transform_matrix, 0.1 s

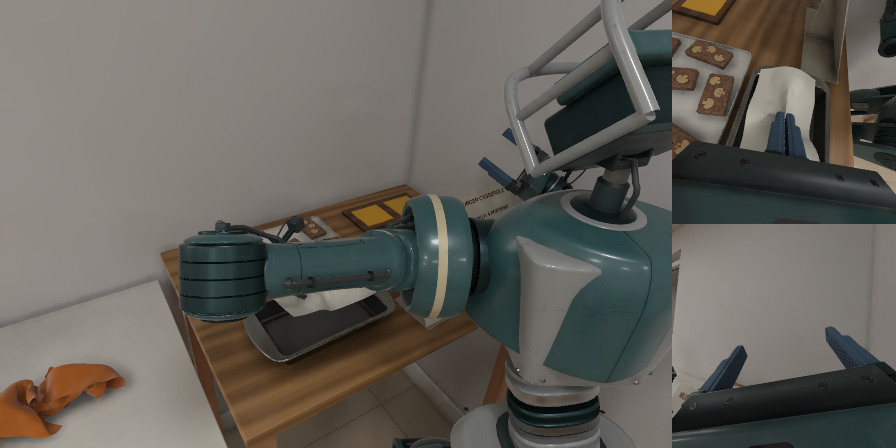R 417 4 321, 45 77 46, 75 -60 28, 110. L 216 378 100, 42 -62 -66, -83 -55 -1, 2. Base. Camera -475 356 678, 85 0 -53, 1 -100 2
right matrix: -0.486 0.751 0.447 0.417 -0.218 -0.599 0.770 0.004 0.846 0.276 0.455 0.321; gripper: 0.110
left matrix: 0.361 -0.834 0.417 0.216 -0.556 -0.552 -0.621 0.378 0.748 -0.008 -0.663 0.100; gripper: 0.002
base: 0.000 0.000 0.000

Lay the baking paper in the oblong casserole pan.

right matrix: -0.485 0.751 0.448 0.417 -0.218 -0.600 0.770 0.004 0.847 0.276 0.455 0.321
left matrix: 0.362 -0.838 0.408 0.205 -0.560 -0.545 -0.623 0.381 0.745 -0.003 -0.667 0.100; gripper: 0.003
